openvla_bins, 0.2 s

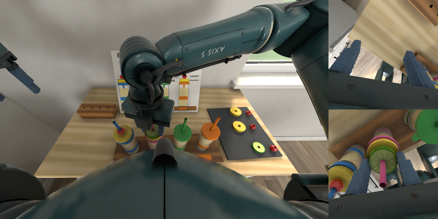R -35 61 332, 0 64 77, 96 20 -17, 43. L -412 -48 305, 0 65 76, 91 -32 27, 71. Base. Head 0 50. Camera 472, 0 -64 -77

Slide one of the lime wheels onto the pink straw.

128 128 128 128 128 128 138 128 128 128 128 128 128 166 128 128 128 128 128
